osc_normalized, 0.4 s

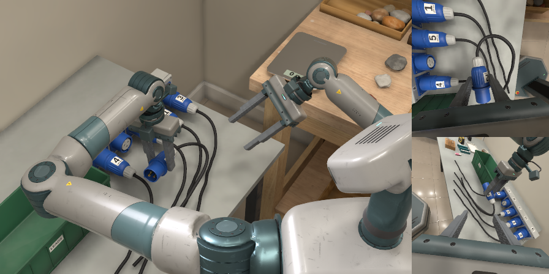R 600 176 909, -14 75 -65, 85 43 31, 75. L 572 390 827, -5 -8 -100, -45 -89 9, 48. Camera -478 281 2072, 68 -1 -74, -2 -100 -1

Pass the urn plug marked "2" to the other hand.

[0.004, 0.267, -0.360, -0.138, -0.202, 0.294, 0.01, -0.111, -0.346, -0.182, -0.194, 0.013, -0.344, 0.40]
